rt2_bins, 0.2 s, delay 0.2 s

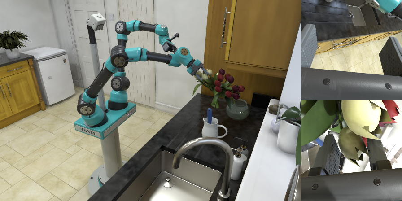R 787 59 1253, 78 4 -62, 57 36 74, 41. L 478 277 1326, 68 -67 -29, -49 -71 51, 94. Camera 1120 -1214 1748, -44 78 -46, 88 48 -3

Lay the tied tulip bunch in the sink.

0 102 102 140 121 138 134 170 128 128 128 128 128 128 0
